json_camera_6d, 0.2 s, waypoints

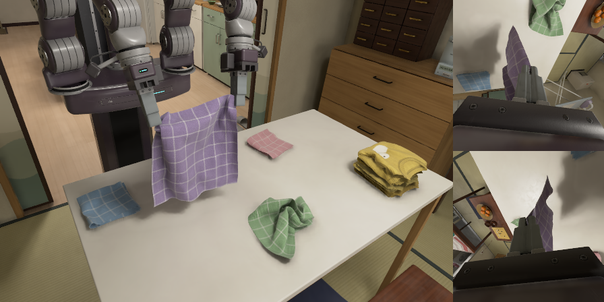R -163 -69 685, 22 93 29, -44 -17 88, 3. L 30 -127 786, -1 98 17, 55 15 -82, 2. Base. Camera 1420, 4 -83 -56
{"right": {"position": [-0.163, -0.069, 0.685], "rotation": [-0.869, 0.324, -0.373, -0.442, -0.172, 0.880], "gripper": 0.003}, "left": {"position": [0.030, -0.127, 0.786], "rotation": [0.833, -0.086, 0.546, 0.553, 0.152, -0.819], "gripper": 0.002}, "base": [0.000, 0.000, 0.000]}

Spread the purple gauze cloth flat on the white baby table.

{"right": {"position": [-0.163, -0.068, 0.685], "rotation": [-0.869, 0.325, -0.374, -0.443, -0.172, 0.880], "gripper": 0.006}, "left": {"position": [0.030, -0.127, 0.786], "rotation": [0.833, -0.081, 0.547, 0.552, 0.152, -0.820], "gripper": 0.003}, "base": [0.000, 0.000, 0.000]}
